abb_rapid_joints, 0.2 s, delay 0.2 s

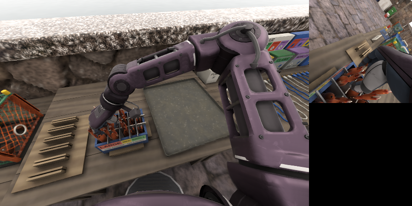R joints 111 9 -101 114 118 -40 -26, 296 155 178, 8 3 -100, -49 87 -1, 22, tips 12 15 104, 12 64 105, 5 37 63, -8 34 56, -18 33 50. Torso joints 632. Base. Head -1 50. Camera 128 -3 516, 64 -2 -77, -3 -100 0
MoveAbsJ [111.1,9.1,-101.1,114.2,117.7,-39.5,-26.3], vmax, fine, tool0;
g_MoveTo 22.4;
Set_thumb [12.4,15.1,104.4];
Set_index [12.5,63.5,105.3];
Set_middle [4.8,36.7,62.6];
Set_ring [-8.4,33.9,55.6];
Set_little [-18.0,33.0,50.1];
Set_torso [631.6];
Set_base [0.0,0.0,0.0];
Set_head [-1.5,50.0];

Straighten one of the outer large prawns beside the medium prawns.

g_MoveTo 2.5;
Set_thumb [13.4,23.8,103.1];
Set_index [13.5,53.3,104.2];
Set_middle [4.9,36.7,60.5];
Set_ring [-8.3,33.9,53.6];
Set_little [-18.0,33.0,48.6];
Set_base [-0.2,0.1,0.0];
